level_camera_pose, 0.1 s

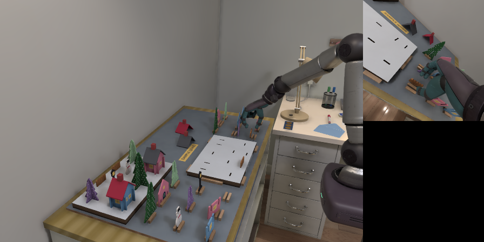R 329 560 1254, 0 100 0, -94 0 33, 31, tips 15 24 124, 24 70 125, 6 70 125, -10 40 66, -21 39 60. Base. Camera 631, 0 39 92, 100 0 0
R582640563500600500406500533031t500500500i500500500m500500500r500500500l500500500 B500500500

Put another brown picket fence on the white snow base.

R582642563500600500406500533026t500504500i500496500m500495500
